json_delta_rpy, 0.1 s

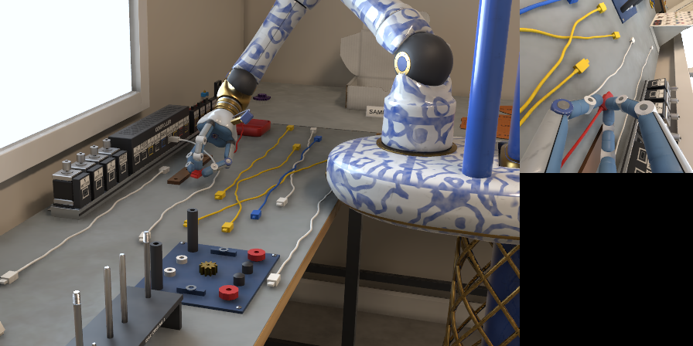R 495 77 46, 10 81 -58, 89 18 41, 9, tips 0 -15 145, 6 3 142, -11 11 145. Base. Camera -40 1513 527, 26 -92 -31, -96 -28 2

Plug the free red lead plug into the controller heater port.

{"arm": {"position": {"x": -0.1, "y": -0.1, "z": 0.7}, "grip": 0.00}}
